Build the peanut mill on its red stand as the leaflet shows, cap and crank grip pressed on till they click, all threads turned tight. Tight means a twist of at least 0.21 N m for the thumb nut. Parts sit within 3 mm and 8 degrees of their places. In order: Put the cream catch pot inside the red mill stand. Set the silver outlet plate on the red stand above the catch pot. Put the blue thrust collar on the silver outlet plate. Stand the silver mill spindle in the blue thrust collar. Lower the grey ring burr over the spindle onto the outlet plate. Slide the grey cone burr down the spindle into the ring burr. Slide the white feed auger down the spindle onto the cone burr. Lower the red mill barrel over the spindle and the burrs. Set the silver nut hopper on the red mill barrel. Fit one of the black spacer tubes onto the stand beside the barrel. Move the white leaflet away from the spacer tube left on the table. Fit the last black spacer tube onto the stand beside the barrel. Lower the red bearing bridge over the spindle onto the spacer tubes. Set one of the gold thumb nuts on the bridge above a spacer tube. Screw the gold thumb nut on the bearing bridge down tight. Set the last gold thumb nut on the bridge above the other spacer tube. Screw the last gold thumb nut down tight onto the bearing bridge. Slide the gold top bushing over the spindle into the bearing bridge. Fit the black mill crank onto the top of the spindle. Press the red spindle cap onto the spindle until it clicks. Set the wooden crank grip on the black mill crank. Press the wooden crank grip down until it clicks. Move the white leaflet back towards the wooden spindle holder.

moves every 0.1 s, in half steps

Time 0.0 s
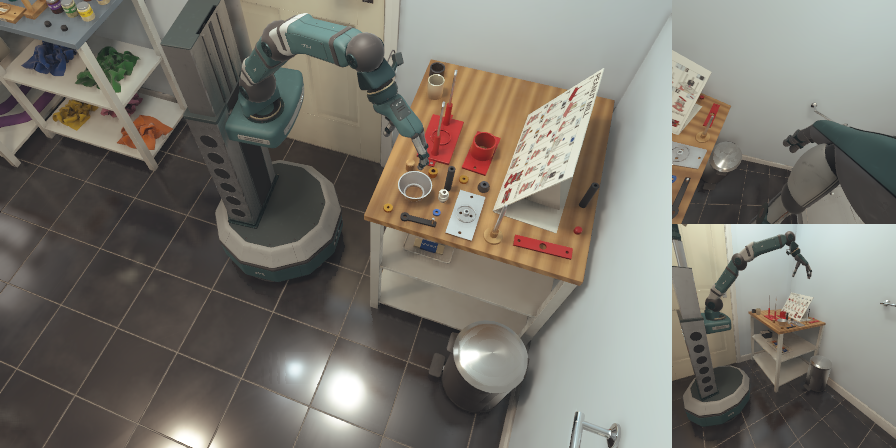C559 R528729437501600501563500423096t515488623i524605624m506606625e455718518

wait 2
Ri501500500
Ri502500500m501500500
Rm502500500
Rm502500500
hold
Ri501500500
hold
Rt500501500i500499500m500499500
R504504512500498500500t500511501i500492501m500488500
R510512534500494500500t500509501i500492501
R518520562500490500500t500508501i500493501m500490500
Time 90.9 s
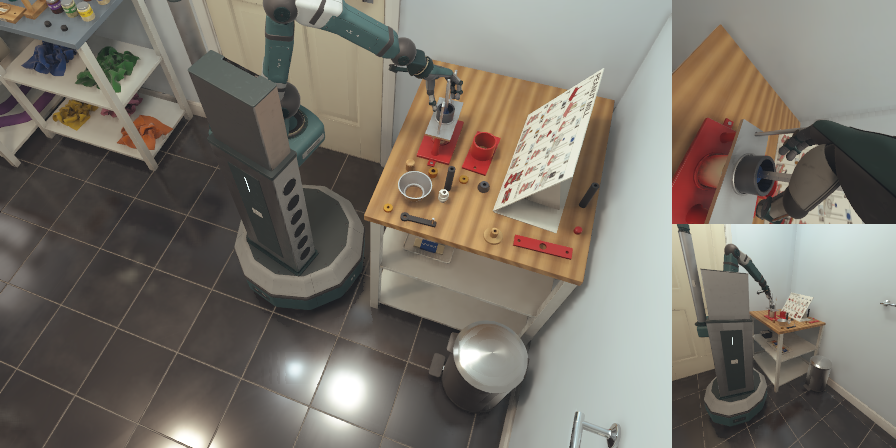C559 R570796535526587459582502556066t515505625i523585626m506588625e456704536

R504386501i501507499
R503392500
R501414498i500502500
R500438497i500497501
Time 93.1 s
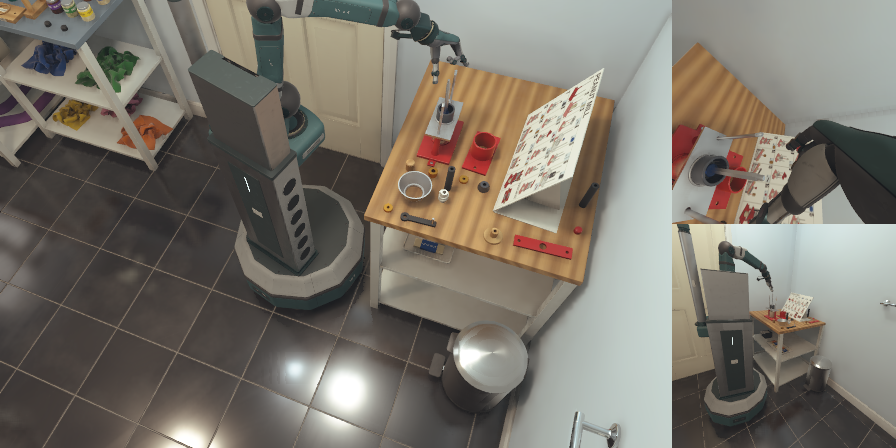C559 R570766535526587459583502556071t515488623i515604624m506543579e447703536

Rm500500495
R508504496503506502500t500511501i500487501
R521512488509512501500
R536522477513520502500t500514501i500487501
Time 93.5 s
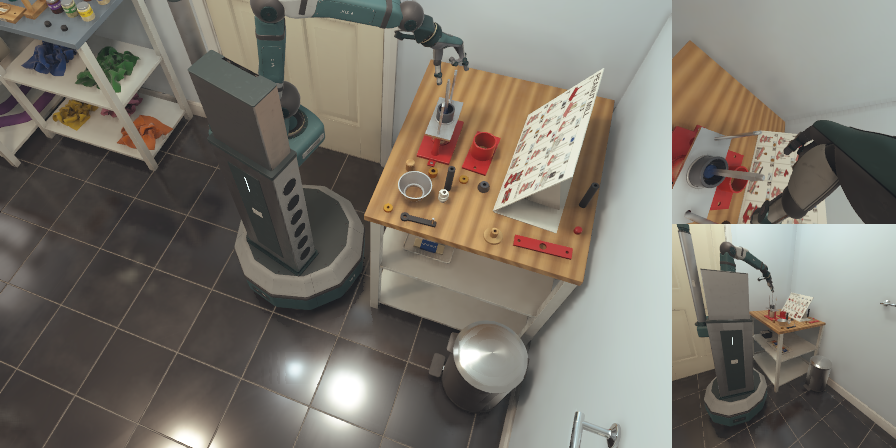C559 R573768533523589461586501552055t515498624i515592626m506543574e450704536

R548526470519528501500t500512500i500490500
R553530467522532503500t500512500i500489500
R554530465523532502500t500503500i500501500
R554532462522532501500t500506500i500497500m500500499
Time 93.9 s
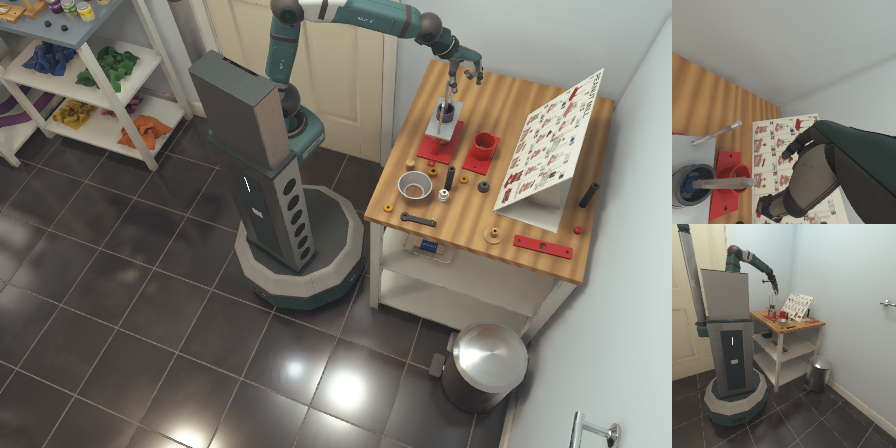C559 R583774527513595471595496531041t515508625i515585626m506543574e462705535

R554532462522532501500t500504500i500496500m501500500
R551534463522532501500t500503500i500497500
R547534462520532499500t500503500i500497500
R538536461520532499500t500504500i500496500m500500499
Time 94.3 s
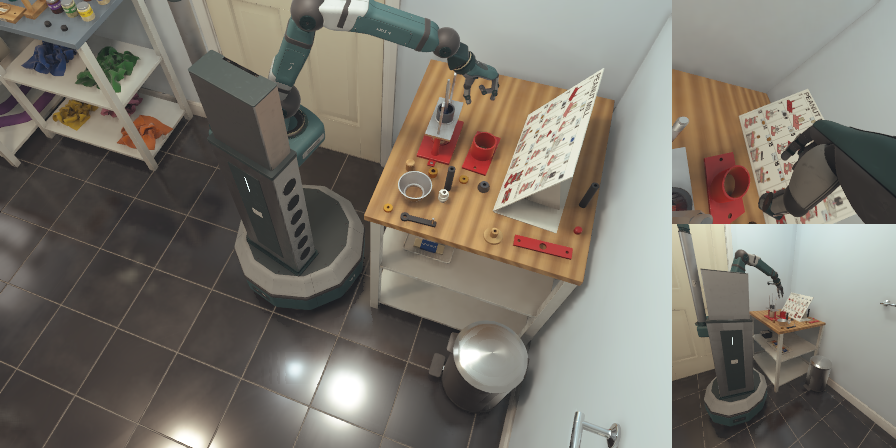C559 R593782520507598484599494508034t515513625i515580626m507543574e474709533

R532540459520532499500t500502500i500498500m499500500
R526544457521532498500t500504499i500495499
R520544455521532498500t500499500i500501500
R514544456520532499500t500499500
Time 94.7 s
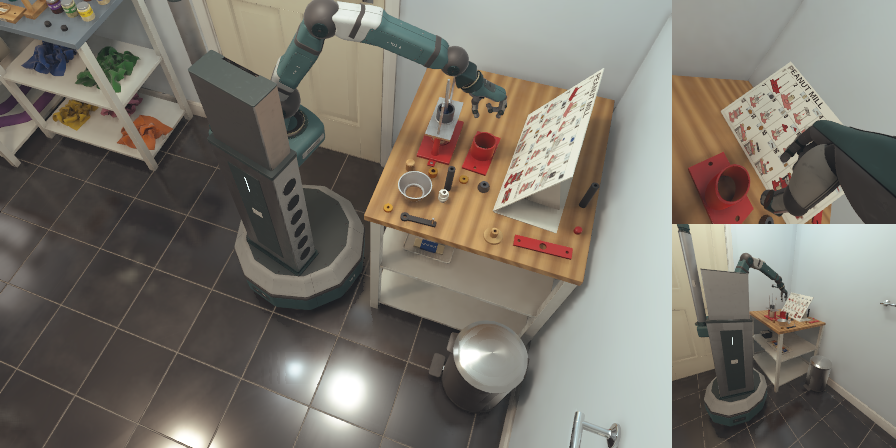C559 R598791512505600498599494484030t515515624i515577626m506543574e482713530

R510546455520532499500i500503500
R505548455520532497500
R502550452520534497500
R499550453520534497500
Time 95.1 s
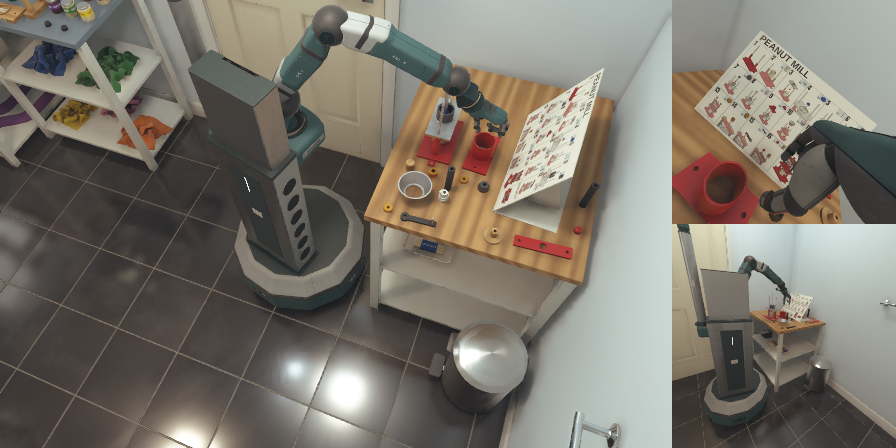C559 R599800504508599511592497461032t515514624i515579625m506543574e487716526

R497552452520534499500
R496552453518534498500
R496552453520532497500
R495552452518534496500
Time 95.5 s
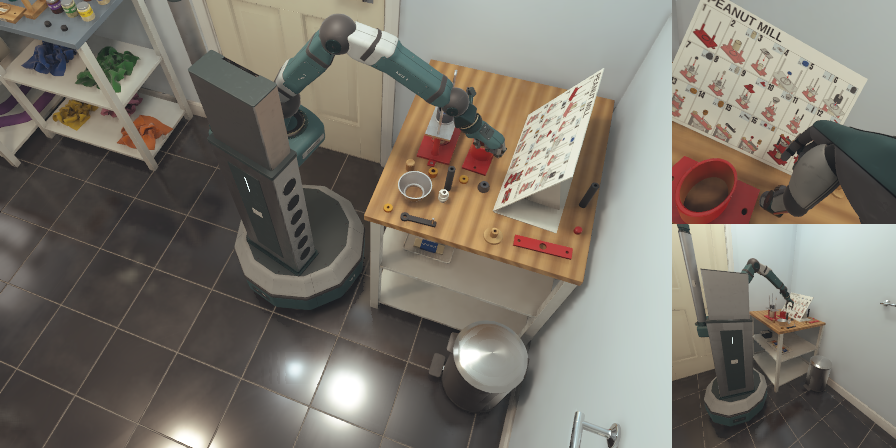C559 R599811495513597522580503440032t515514624i515580625m506543574e492719522

R495552452520534497500
R495552452520534497500
R496552453518532496500
R496548458515530496500
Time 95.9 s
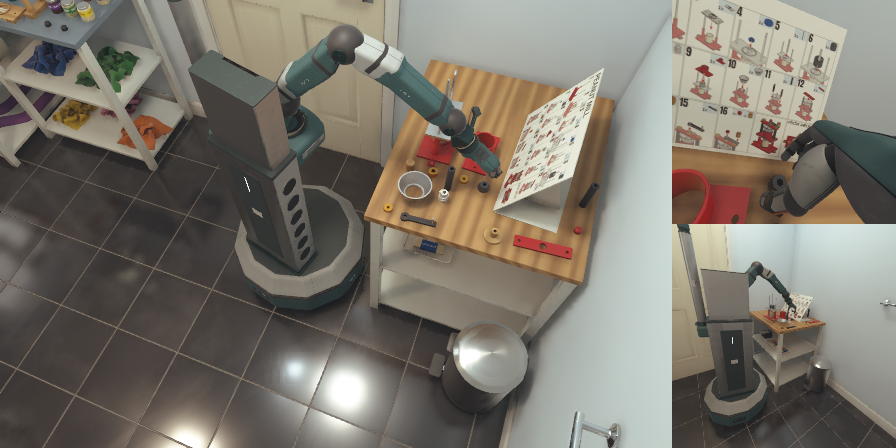C559 R598822486522593531564510424032t515514624i515580625m506543574e496723517

R495540462514526498500
R497528473510518497500
R498518486
R498512496
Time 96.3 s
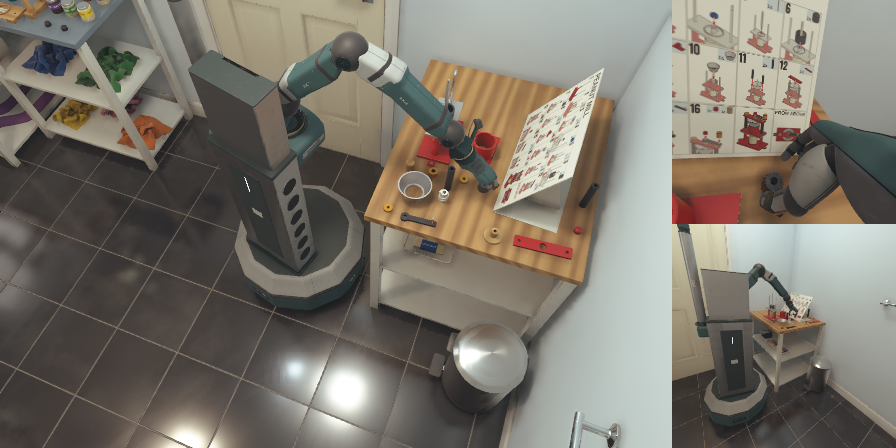C559 R598827482527590533556514418032t515514624i515580625m506543574e498726514

R498508499
hold
R500502500
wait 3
R500516500
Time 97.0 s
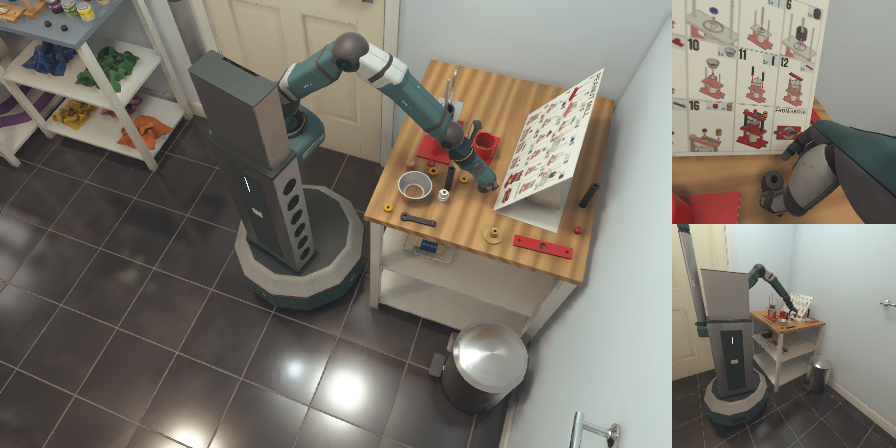C559 R598828482527590533556514418032t515514624i515580625m506543574e499727514

R500532500
R501540498
R500536500
R500522500
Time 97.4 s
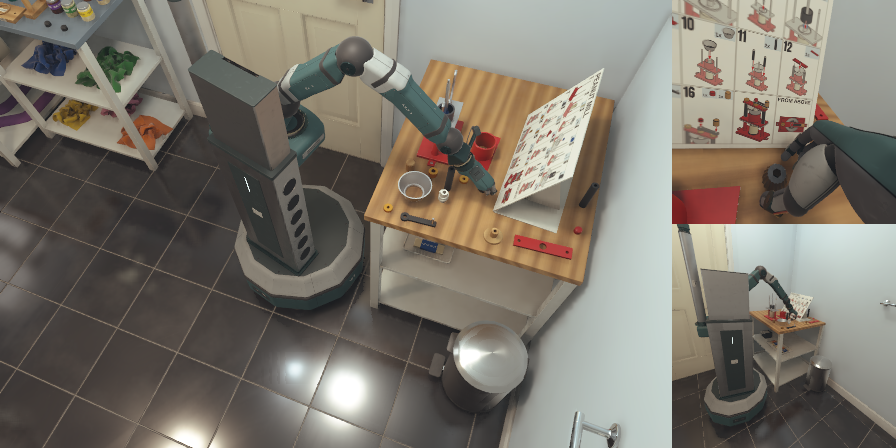C559 R598835482527590533556514418032t515514624i515580625m506543574e502730513

R500508500
hold
Rt500506500i500495500
hold
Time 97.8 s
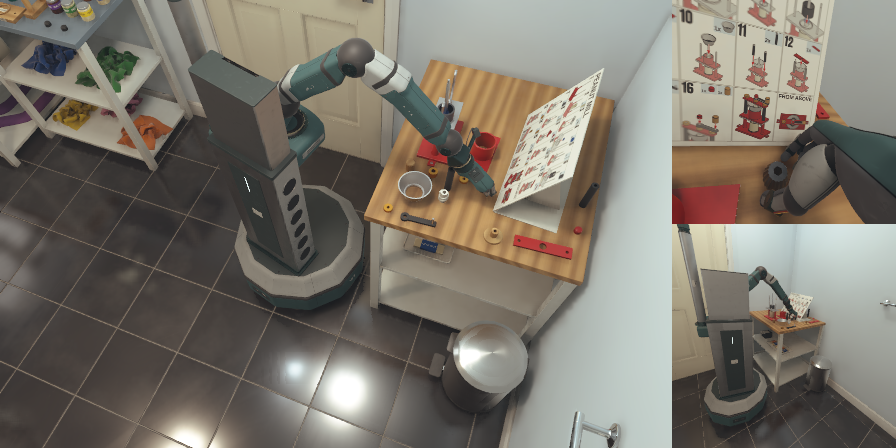C559 R598836482527590533556514418029t515517624i515577625m506543574e502730512

Ri500495500
Rt500504500i500495500
Rt500504500i500495500
Rt500504500i500495500
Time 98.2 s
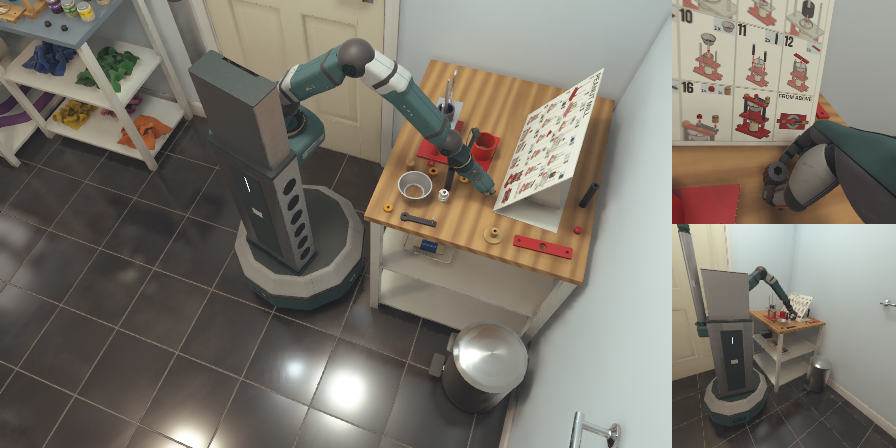C559 R598836482527590533556514418021t515522624i515572625m506543574e502730512

Rt500504500i500495500
Rt500504500i499500500
Rt500504500i500501500
Rt500505499i501493499m500500499
Rt501511497i502484496m501500497
Rt501517495i502479494
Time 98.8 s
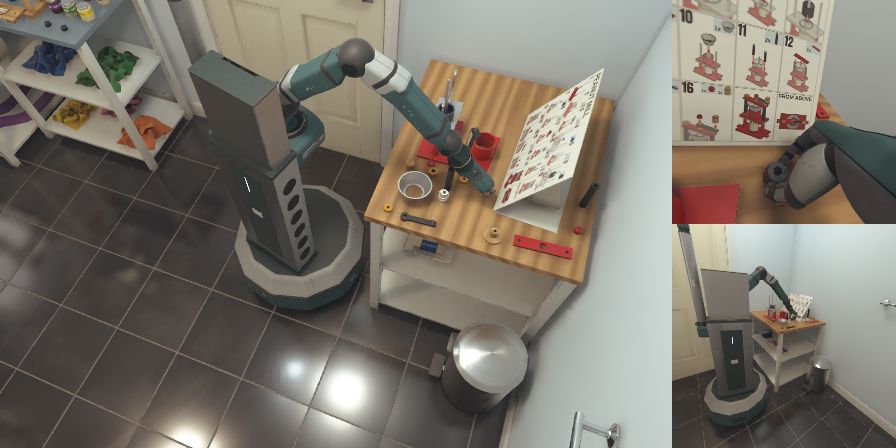C559 R598836482527590533556514418016t516525624i516569626m506543573e502730512

Rm500500497
Rt501518495m500500497
Rm500500497
Rm500500497
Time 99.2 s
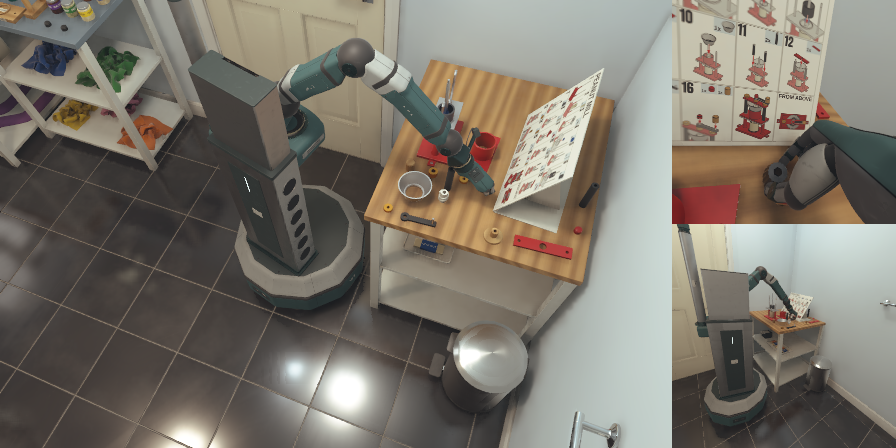C559 R598836482527590533556514418015t516526624i515568625m506543569e502730512

hold
R500488503m500500497
R504466508500498500500
R514446525500496500500m500500497
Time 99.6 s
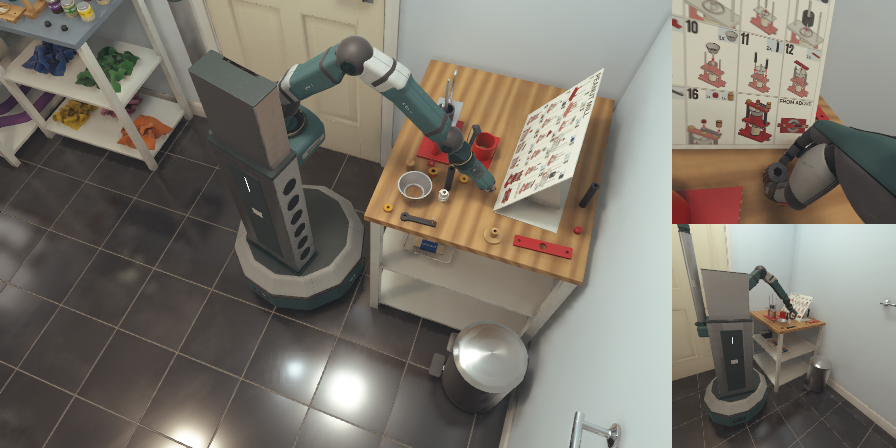C559 R599832483526590533556514419015t515526624i515568625m507543565e501729513

R530434548500490500500
R540434568500486500500
R547434580500484500500m500501499
R546438587502484501500
